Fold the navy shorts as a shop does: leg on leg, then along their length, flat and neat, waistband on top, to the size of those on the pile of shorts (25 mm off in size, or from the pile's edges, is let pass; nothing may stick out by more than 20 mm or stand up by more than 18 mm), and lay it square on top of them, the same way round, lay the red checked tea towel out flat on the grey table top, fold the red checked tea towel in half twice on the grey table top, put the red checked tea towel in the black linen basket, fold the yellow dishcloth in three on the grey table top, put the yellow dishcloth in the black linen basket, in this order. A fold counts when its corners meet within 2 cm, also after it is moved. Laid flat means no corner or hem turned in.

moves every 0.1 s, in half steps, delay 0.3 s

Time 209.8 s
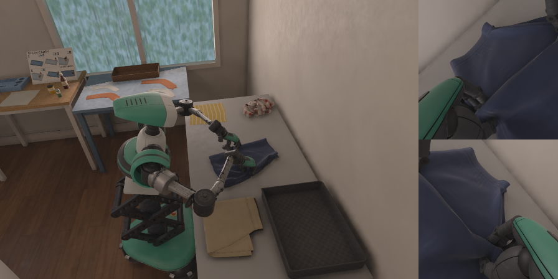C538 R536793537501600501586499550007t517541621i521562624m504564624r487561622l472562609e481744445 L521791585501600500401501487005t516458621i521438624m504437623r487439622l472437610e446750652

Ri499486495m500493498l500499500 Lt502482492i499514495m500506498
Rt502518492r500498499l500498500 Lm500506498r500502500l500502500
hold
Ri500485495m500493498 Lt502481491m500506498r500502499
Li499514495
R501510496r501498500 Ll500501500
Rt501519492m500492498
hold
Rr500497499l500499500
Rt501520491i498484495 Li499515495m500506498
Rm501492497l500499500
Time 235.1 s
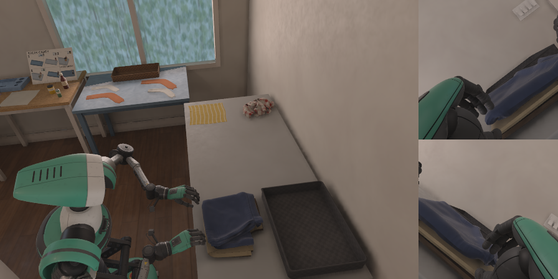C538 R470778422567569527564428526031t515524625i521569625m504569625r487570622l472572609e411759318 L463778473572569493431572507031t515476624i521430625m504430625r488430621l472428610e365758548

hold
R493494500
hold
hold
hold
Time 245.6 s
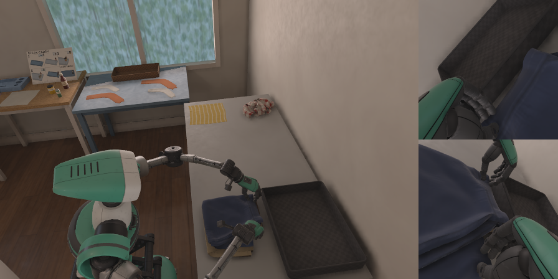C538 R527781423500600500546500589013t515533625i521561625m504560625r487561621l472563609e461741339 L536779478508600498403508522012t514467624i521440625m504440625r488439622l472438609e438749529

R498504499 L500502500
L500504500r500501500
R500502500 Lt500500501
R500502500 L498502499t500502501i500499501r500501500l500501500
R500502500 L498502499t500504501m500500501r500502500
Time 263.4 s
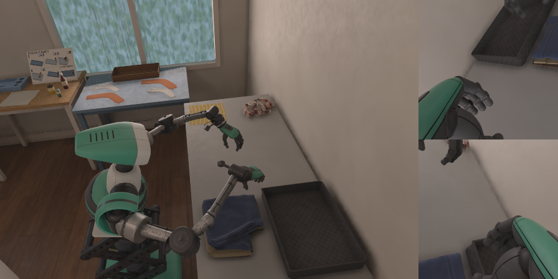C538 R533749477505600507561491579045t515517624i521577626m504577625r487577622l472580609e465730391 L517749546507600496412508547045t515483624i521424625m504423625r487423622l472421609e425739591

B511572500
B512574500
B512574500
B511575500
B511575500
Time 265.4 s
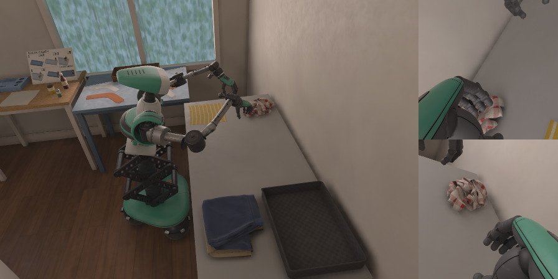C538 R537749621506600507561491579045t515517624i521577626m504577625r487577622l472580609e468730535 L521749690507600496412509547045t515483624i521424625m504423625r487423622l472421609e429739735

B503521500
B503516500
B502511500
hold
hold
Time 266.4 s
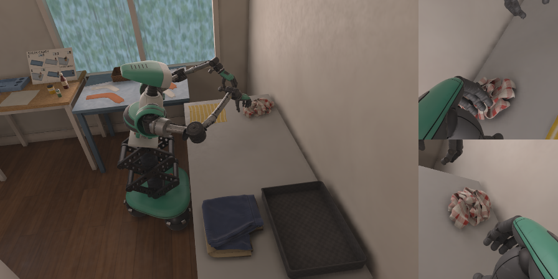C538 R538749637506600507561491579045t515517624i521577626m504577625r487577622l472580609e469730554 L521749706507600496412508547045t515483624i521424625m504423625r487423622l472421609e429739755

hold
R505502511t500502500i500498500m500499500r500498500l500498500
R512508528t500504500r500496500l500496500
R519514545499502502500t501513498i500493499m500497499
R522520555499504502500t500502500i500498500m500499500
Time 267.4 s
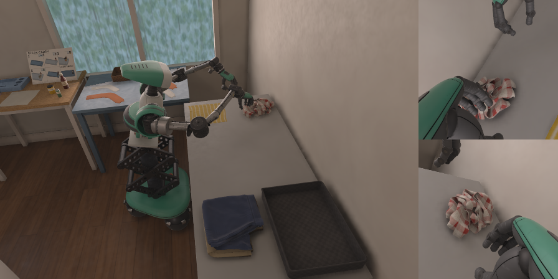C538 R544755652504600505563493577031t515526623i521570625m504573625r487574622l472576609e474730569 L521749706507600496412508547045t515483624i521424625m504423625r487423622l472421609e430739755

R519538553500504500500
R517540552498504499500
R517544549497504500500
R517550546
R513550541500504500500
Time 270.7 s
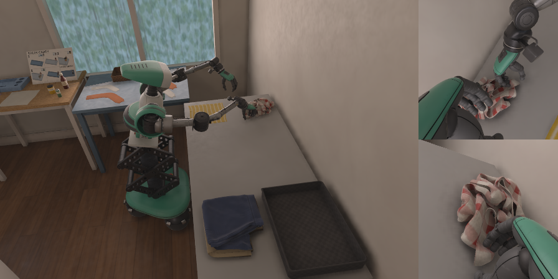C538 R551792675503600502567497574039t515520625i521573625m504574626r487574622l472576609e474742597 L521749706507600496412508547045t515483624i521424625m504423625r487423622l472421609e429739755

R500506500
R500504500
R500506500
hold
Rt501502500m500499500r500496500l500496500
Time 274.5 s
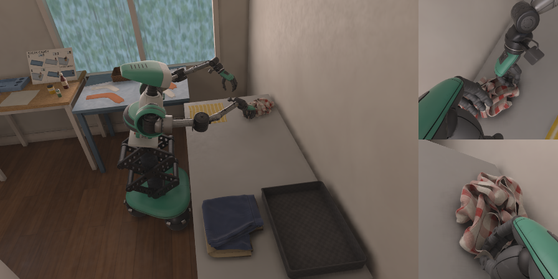C538 R551794675503600503567496574002t516544621i521560624m504560625r487556622l472558609e474743597 L521749706507600496412508547045t515483624i521424625m504423625r487423622l472421609e429739755

R498472496
R497448493t502519491r500499500
R495432489
R493426483501500498500i499486495m500492497
R493428478504500498500t502519491l500499500
R494430474504500498500
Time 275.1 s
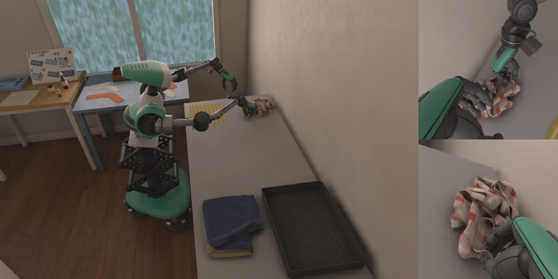C538 R551787674503600502567496574000t516545621i521559625m504560625r487555622l472557609e474741596 L522749706507600496412508547045t515483624i521424625m504423625r487423622l472421609e429739755

R495430469504500498500i499485495m501492497r500499500
R494432464504500498500t503520490e501472457
R493434461504500498500m501491496
R494436459504500498500i499485494r500499500l500499500
R493440458504500498500
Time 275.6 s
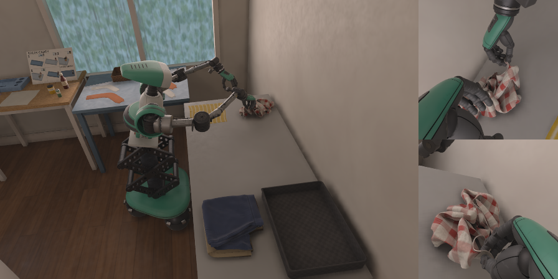C538 R550768667506600505568492573000t516545621i521559625m504559625r487554622l472556609e476735586 L521749706507600496412508547045t515483624i521424625m504423625r487423622l472421609e429739755

R494440457502500497500
R492440455502500497500
R491440454504502498500
R492440453504502498500
R493442451505502496500e490480461
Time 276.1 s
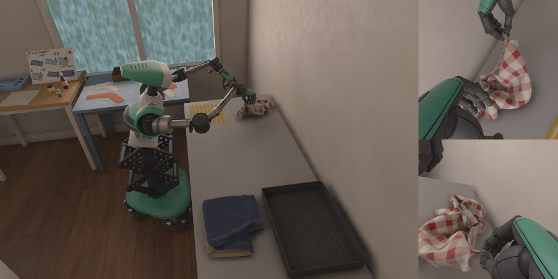C538 R549751656509599508567488573000t516545622i521559625m504559625r487553622l472555609e475729575 L521749706507600496412508547045t515483624i521424625m504423625r487423622l472421609e429739755

R491444450503504495500e487478459
R490446449502504497500
R488446448504504498500
R489448446504504498500
R490450444504504498500
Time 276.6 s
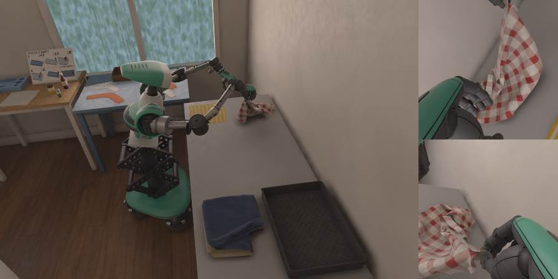C538 R547736643512599512569483570000t516545622i521559625m504559625r487553622l472555609e472725564 L521749706507600496412508547045t515483624i521424625m504423625r487423622l472421609e429739755

R489452443503502495500
R487454442503502495500
R487454442502504497500
R489456443504504498500
R490466451
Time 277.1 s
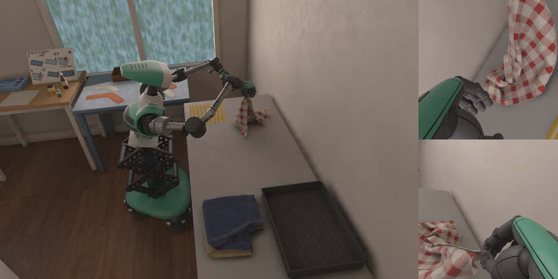C538 R545722629516598515570478567000t516545622i521559625m504559625r487553622l472555609e469722555 L521749706507600496412508547045t515483624i521424625m504423625r487423622l472421609e429739755

R494476464501502498500e487490481
R497488480
hold
hold
hold
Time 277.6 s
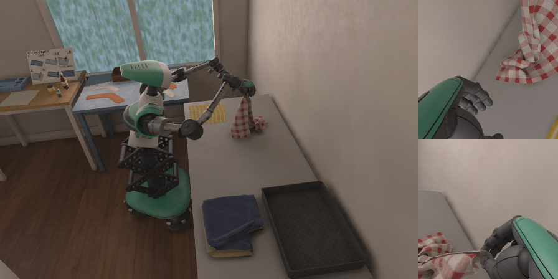C538 R543713616519597517572475565000t516545622i521559625m504559625r487553622l472555609e464719547 L521749706507600496412508547045t515483624i521424625m504423625r487423622l472421609e429739755

hold
hold
hold
hold
hold
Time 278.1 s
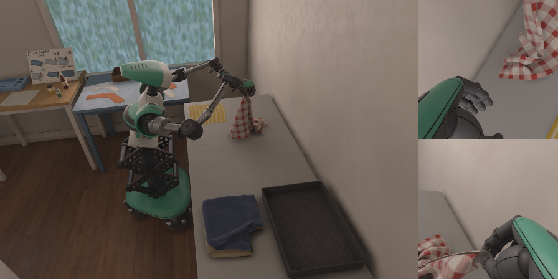C538 R543713616519597517572475565000t516545622i521559625m504559625r487553622l472555609e464719547 L521749706507600496412508547045t515483624i521424625m504423625r487423622l472421609e429739755

hold
hold
hold
hold
hold
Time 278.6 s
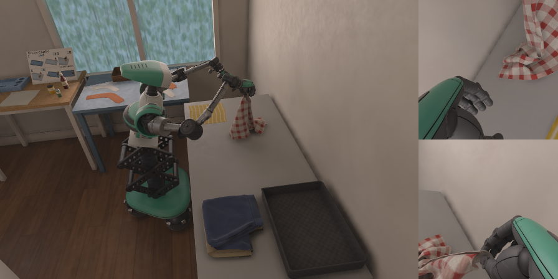C538 R543713616519597517572475565000t516545622i521559625m504559625r487553622l472555609e464719547 L521749706507600496412508547045t515483624i521424625m504423625r487423622l472421609e429739755

hold
hold
hold
hold
hold
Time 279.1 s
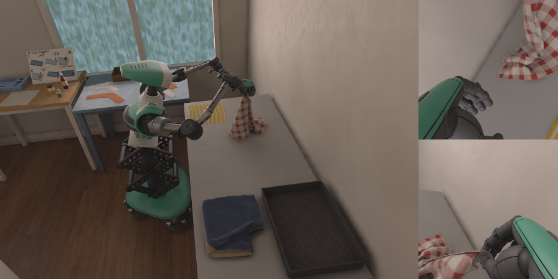C538 R543714616519597517572475565000t516545622i521559625m504559625r487553622l472555609e464719547 L521749706507600496412508547045t515483624i521424625m504423625r487423622l472421609e429739755

hold
hold
hold
hold
hold
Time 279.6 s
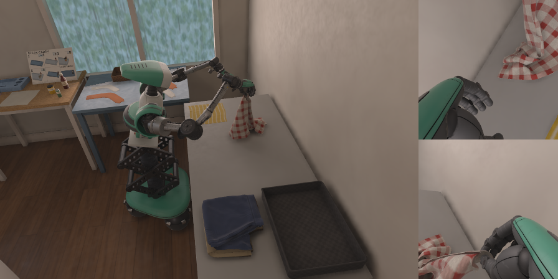C538 R543714616519597517572475565000t516545622i521559625m504559625r487553622l472555609e464719547 L521749706507600496412508547045t515483624i521424625m504423625r487423622l472421609e429739755

hold
hold
hold
B500497500
B500488500
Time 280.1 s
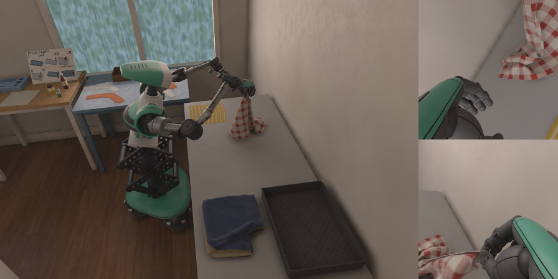C538 R543714616519597517572475565000t516545622i521559625m504559625r487553622l472555609e464719547 L521749706507600496412508547045t515483624i521424625m504423625r487423622l472421609e429739755

B500476501
R500500490503500500500 B500464501
B500454500
B500447500
B500441501
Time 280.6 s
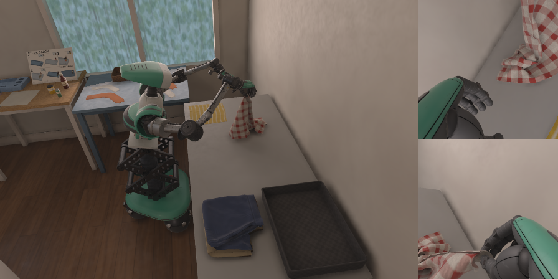C538 R544713611519597516572475565000t516545622i521559625m504559625r487553622l472555609e465719543 L522750701507600495412509547045t515483624i521424625m504423625r487423622l472421609e430739750

B500438501
B500437501
B500439501
B500443501
B500449501
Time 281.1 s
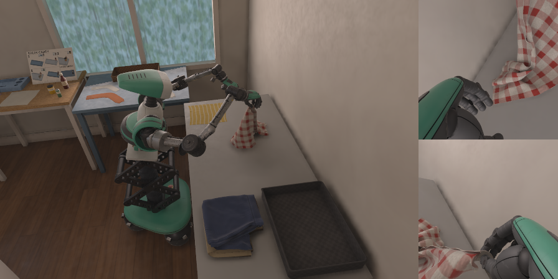C538 R548713580519597517572474565000t516545622i521559625m504559625r487553622l472555609e468720514 L526749670507600496412508547045t515483624i521424625m504423625r487423622l472421609e433739722

B500457501
B500467500
B500479500
B500491500
hold
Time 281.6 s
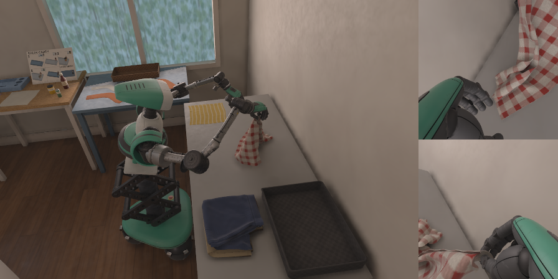C538 R551714553519597518571474565000t516545622i521559625m504559625r487553622l472555609e473720486 L529749643507600496412508546045t515483624i521424625m504423625r487423622l472421609e436739693

hold
hold
hold
hold
hold
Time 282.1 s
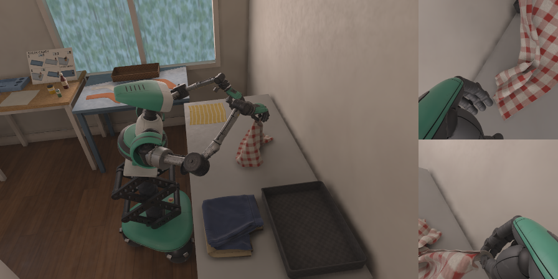C538 R552713551519597517571475565000t516545622i521559625m504559625r487553622l472555609e473720480 L529749641507600496412508546045t515483624i521424625m504423625r487423622l472421609e437739688

hold
hold
R494512491500498500500
R487528481500496500500
R479544471499494502500
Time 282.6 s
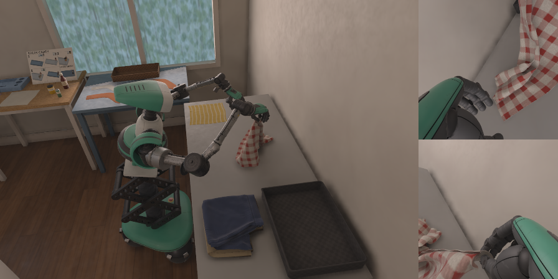C538 R552713550519597517571474565000t516545622i521559625m504559625r487553622l472555609e473720480 L529749640507600496412508546045t515483624i521424625m504423625r487423622l472421609e437739688

R473556462499490502500
R471564458499490502500
R470564459499490502500
R472562460499490502500
R472562460499490502500
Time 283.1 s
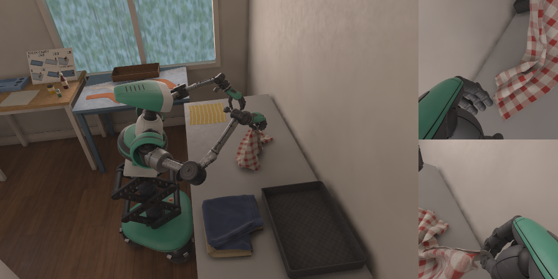C538 R546726542517597518567475570000t516545622i521559625m504559625r487553622l472555609e467728470 L529749640507600496412508546045t515483624i521424625m504423625r487423622l472421609e437739688

R472564460499490502500e454518460
R470564459499490502500
R471562458498490503500
R473562459496490502500
R472562460497490500500
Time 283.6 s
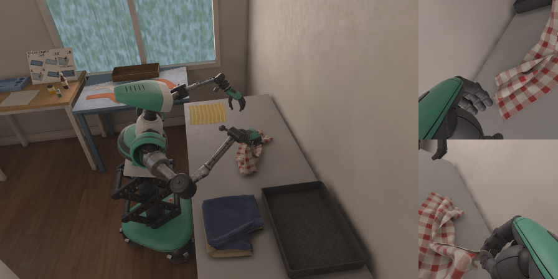C538 R539741532515597518561477576000t516545622i521559625m504559625r487553622l472555609e458733461 L530749640507600496412508546045t515483624i521424625m504423625r487423622l472421609e437739688

R472562460499490502500
R477550467499492502500
R485536477499494502500
R491518489
hold
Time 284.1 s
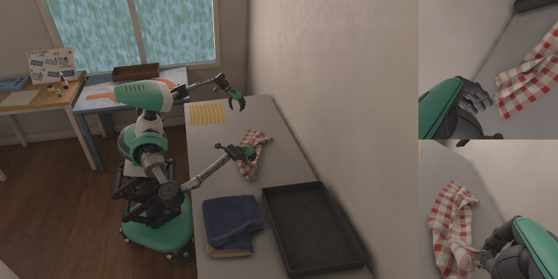C538 R531759521512598517554479582000t516545622i521559625m504559625r487553622l472555609e444736452 L529749640507600496412508546045t515483624i521424625m504423625r487423622l472421609e437739688

hold
hold
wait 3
L509508501500504500500t500495500i500504500m500504500r500504500l500504500
L520518502502510501500m500505500r500505500l500505500
R500500500 L535532503502516501500t500495500i500504500m500505500r500505500l500505500
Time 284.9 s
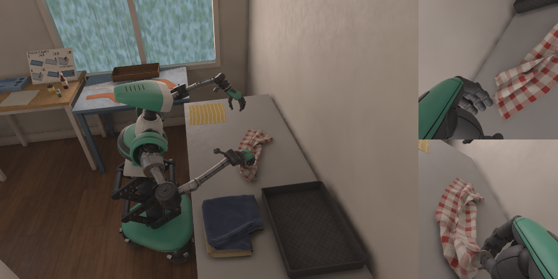C538 R530761519511598517553479582000t516545622i521559625m504559625r487553622l472555609e442736451 L529749640507600496412508546045t515483624i521424625m504423625r487423622l472421609e437739688

L545540502502522501500i500501500m500501500r500503500
L546546501502524504500t501489498i500506499m500503499
L544546500503524502500t500499500i500501500m500501500
L541548497502524501500t500491498i500505499m500504499
L538552498502524501500t499504501i500499501m500500501
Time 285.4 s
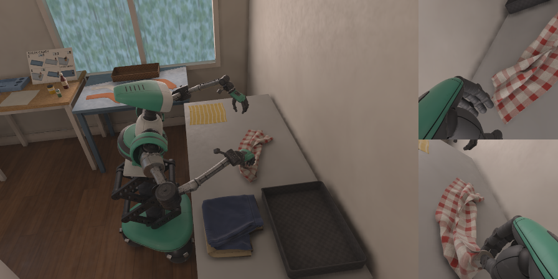C538 R530761519511598517553479582000t516545622i521559625m504559625r487553622l472555609e442736451 L536756641506600496417507556035t515478624i521428625m504428625r487428622l472426609e442741684

L535554495503524502500
L533554491504522501500
L532552486503522500500
L527552482502520501500
L520542482502516501500
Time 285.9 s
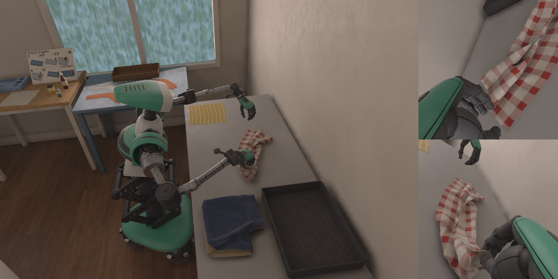C538 R530761519511598517553479582000t516545622i521559625m504559625r487553622l472555609e442736451 L548771640502600497433503575030t515475624i521430626m504430626r487429622l472426609e454744671

L514530488503510500500
L506514495501506498500
hold
hold
L500500500
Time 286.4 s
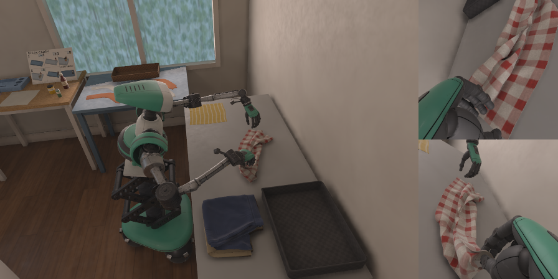C538 R530761519511598517553479582000t516545622i521559625m504559625r487553622l472555609e442736451 L554782636501600498444502583031t515476624i521430626m504430626r487429622l472426609e460744661

L500500500
hold
L500504500
L500510500
L501516498
L502522497
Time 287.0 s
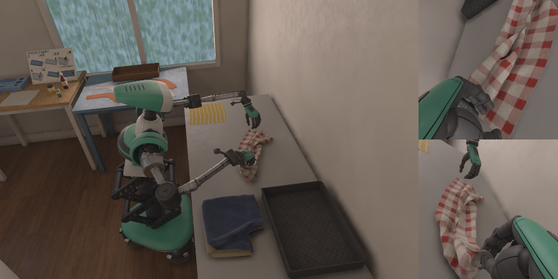C538 R530761519511598517553479582000t516545622i521559625m504559625r487553622l472555609e442736451 L554783636501600498445502584031t515476624i521430626m504430626r487429622l472426609e460744661

L502524497
L501524498
L500518497
L500514497
hold
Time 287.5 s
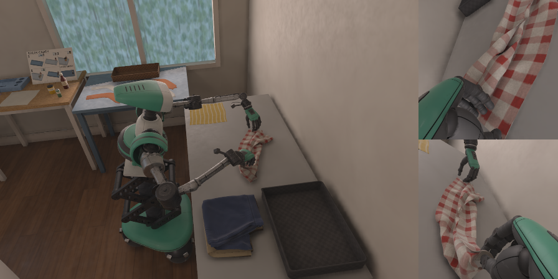C538 R530761519511598517553479582000t516545622i521559625m504559625r487553622l472555609e442736451 L554788636501600498445502584031t515476624i521430626m504430626r487429622l472426609e460746660

hold
L500498500
hold
Lr500501500l500501500
L500502500
L500504500
L500506500
L498506499
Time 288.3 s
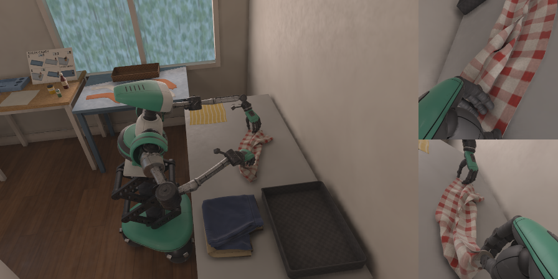C538 R530761519511598517553479582000t516545622i521559625m504559625r487553622l472555609e442736451 L554791635501600498445502584031t515476624i521430626m504430626r487429622l472427609e460748659

L498506499
L500508500
Lt501500500m500501500
hold
L499508502
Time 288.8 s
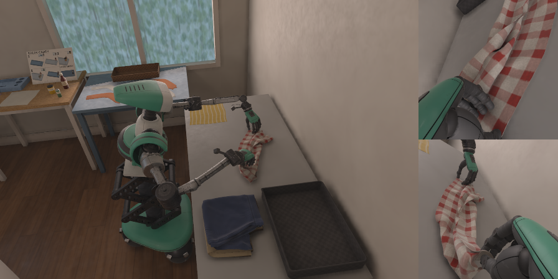C538 R530761519511598517553479582000t516545622i521559625m504559625r487553622l472555609e442736451 L555791635502600498445502584031t514477624i521430626m504430626r487430621l472427609e461748659

Lt501497500i500502500m500502500r500502500l500503500
Lt501493499i500504499m500502499r500507500l500507500
Lt502486497i500508499m500504499
Lt502482495i500509497m500505498r500505500l501505500
Lt502484495i500509498m500505499
L499506502t501488496i500508498m500505499r500503500l500503500
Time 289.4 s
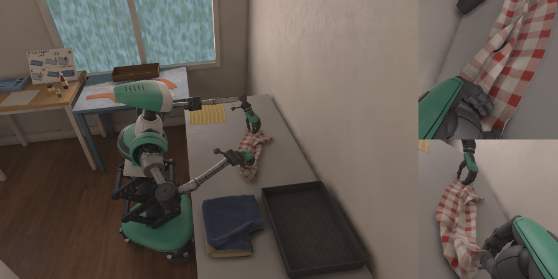C538 R530761519511598517553479582000t516545622i521559625m504559625r487553622l472555609e442736451 L555792635502600498445502584025t515473624i521433625m504432625r487434622l472432609e461748659

L499506502t500495499i500504500
Lt499500501i500502500r500503500l500503500
L499508502t499504502i500500501m500501501r500503500l500503500
Lt499505503r500503500l500503500
Lt499506502i500499501m500500501
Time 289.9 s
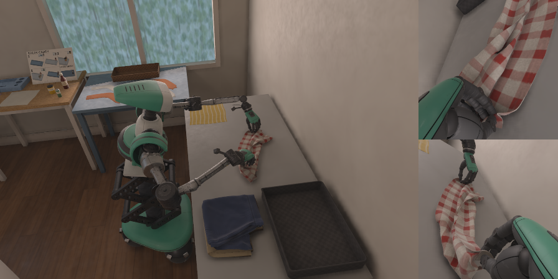C538 R530761519511598517553479582000t516545622i521559625m504559625r487553622l472555609e442736451 L555792635502600498445503584001t517457620i521442624m504439623r487440622l472437609e461748659

Lt499505502i500498501r500502500l500502500
L498510503m500500501r500502500
Lt500504501i500497501m500499501r500499500l500499500
Lt500505502i500496502m500498501r500496500l500496500
Lt500506502m500499501r500495500l500495500
L498510503t500503502i500498502m500501501r500499500l500499500
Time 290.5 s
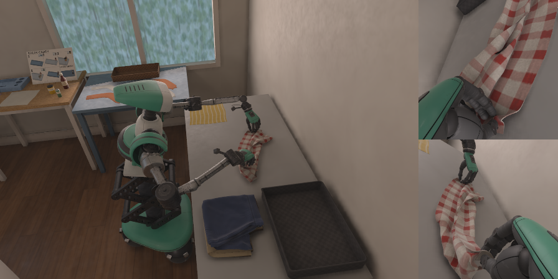C538 R530761519511598517553479582000t516545622i521559625m504559625r487553622l472555609e442736451 L555792635502600498445503584006t515462623i521442624m504440624r487444622l472441609e461748659

L499510502t500497500i500501500m500501500r500504500l500505500
L499510502t501487496i500506498m500504499r500506500
Lt502481493i500509497m500506498r500505500l501505500
hold
Lt502484493i499509497m500505498
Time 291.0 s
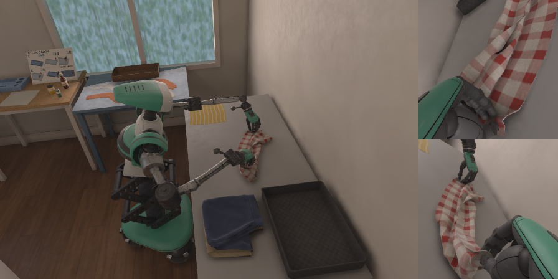C538 R530761519511598517553479582000t516545622i521559625m504559625r487553622l472555609e442736451 L555792635502600498445503584003t515461623i521443625m504441625r487443622l472441609e461748659

L498508503t502480491i499510496m500505498r500501500l500501500
Lt503478489i499512495m500506497r500501500l500501500
Lt503477489i499513495
Lm501506498r500501500l500501500
L499510502t503477489
Lm501506498r500501500
Li500514494l500501500
Lt504476488m500506497
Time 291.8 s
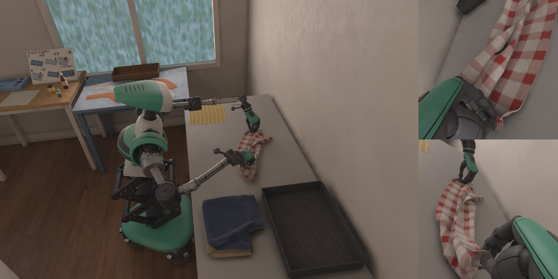C538 R530761519511598517553479582000t516545622i521559625m504559625r487553622l472555609e442736451 L554792635502600498445503584000t515458623i520444624m504444624r487447622l472445609e460748659

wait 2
R504488501 L497494505t503476489
R507474500 L495474507
R509460501 L496444509502498501500
R512448501 L493424510m500507497r500501500
R516442499501502498500 L488416511498496499500
R518444498501504498500 L488418511495492497500t503476488
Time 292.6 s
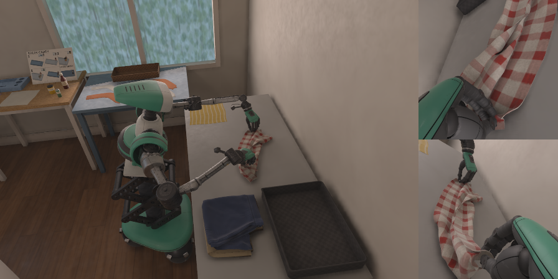C538 R531759519511598517553479582000t516545622i521559625m504559625r487553622l472555609e443736451 L554790636501600498445502584000t515458623i520444625m504444624r487448622l472446609e460748660

R520444499503506500500e525484513 L486420512495488497500i500515494
R523442499504506498500 L485420511495488497500
R527440497502508497500 L485420511493488495500e485476528
R527442497502508497500 L483420510493488495500l500501500
R527442497502506497500 L481420509493488495500
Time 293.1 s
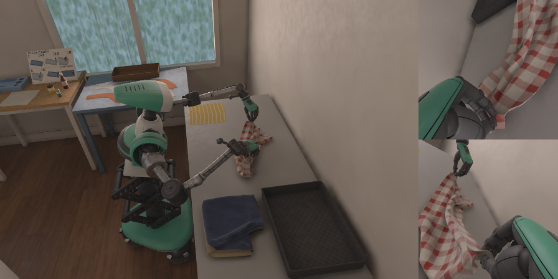C538 R536744519512598518555478581000t516545622i521559625m504559625r487553622l472555609e450734455 L552769638503600497441505580000t515458623i521443625m504444624r487449622l472446609e458742666

R525444496504506498500 L483422510494488498500
R527442497502506497500 L486420510495488497500
R527442497502508497500 L486418510493488495500
R523440499502508497500 L485418507493488495500
R520440499502506497500 L488418506493488495500
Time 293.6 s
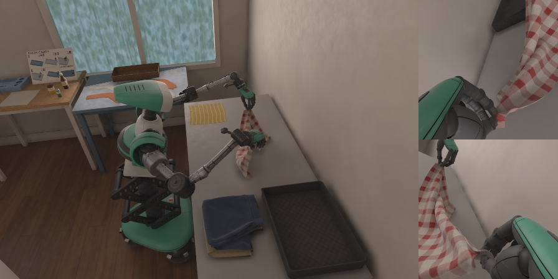C538 R543729519516597520559475576000t516545622i521559625m504559625r487553622l472555609e457730460 L547747641508599492432511573000t516458623i523444625m504444624r487449622l472447609e454736672

R520442499503506495500 L490418507493488493500e493468507
R520442499505508496500 L491418506494486491500e491468509
R517442500505508496500 L491418506494486491500e491468506
R517442500503506495500 L491418506493486490500
R517440500503506495500 L491416506493484490500
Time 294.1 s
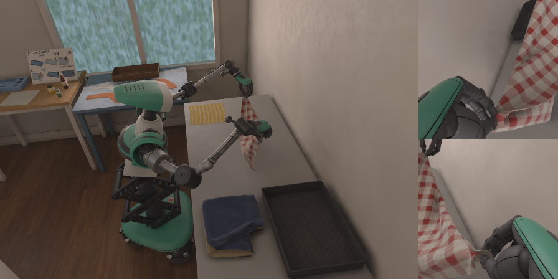C538 R550714518519596522563471572000t516545622i521559625m504559625r487553622l472555609e464724467 L544726643514598487425519564000t516458623i523444625m504444624r487449622l472447609e452729674

R517442500503508495500 L492418504493484490500
R516440502503508495500 L493418503493486490500
R514444500503506495500 L495420504494486491500
R512454501503506495500 L496434502496488492500
R507466500 L497454500497492493500
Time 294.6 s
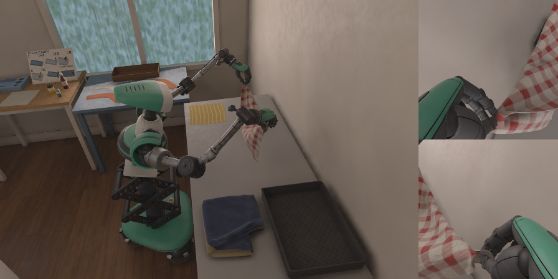C538 R556697518525594524567466566000t516545621i521559625m504559625r487553622l472555609e469714476 L542701644526595484419531550000t516457623i523443625m504444624r487449622l472447609e451719674

R504482501501502498500 L498476499498496496500
hold
R500498500
hold
hold
